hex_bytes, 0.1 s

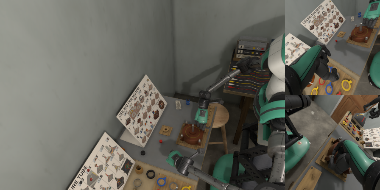R 244 1177 848, 1 100 0, -32 1 -95, 3, tips 18 34 107, 18 60 109, 6 44 74, -10 40 65, -21 39 59. L 54 1047 540, 16 98 8, 52 -1 -85, 31, tips 16 -15 107, 16 -78 108, 6 -44 75, -10 -40 66, -22 -39 59. Base. Camera 1235, -9 70 71, 99 13 0

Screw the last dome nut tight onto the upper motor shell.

7FB8038017F780186FFFF80A7D47F67FD8267EB800800800800800800800800800800800800800800800AC2800800800800800800800800800800800800800800800800800800
